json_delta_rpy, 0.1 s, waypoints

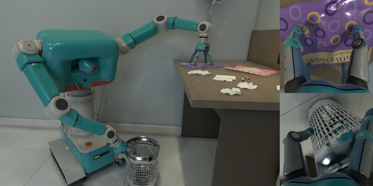R 395 98 204, 18 46 -87, 32 81 49, 78, tips 0 -45 123, 95 0 110, 0 45 123, -95 0 109. L 467 634 719, -1 0 -100, 11 -99 0, 126, tips 0 73 123, 73 0 123, 0 -73 123, -73 0 123. Camera 1132 -401 898, -74 59 -31, 62 78 0

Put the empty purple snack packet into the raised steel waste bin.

{"right": {"position": {"x": 0.7, "y": -0.6, "z": -0.1}, "rotation": {"roll": 0.1, "pitch": 0.1, "yaw": -0.2}, "grip": 0.62, "thumb": {"thumb_x": 0.0, "thumb_y": 0.1, "thumb_z": 0.0}, "index": {"index_x": 2.8, "index_y": 0.0, "index_z": -2.8}, "middle": {"middle_x": 0.0, "middle_y": 0.4, "middle_z": 0.0}, "ring": {"ring_x": -2.0, "ring_y": 0.0, "ring_z": -1.1}}, "left": {"position": {"x": -0.3, "y": 0.4, "z": -7.9}, "rotation": {"roll": 0.6, "pitch": -0.1, "yaw": 0.0}}}
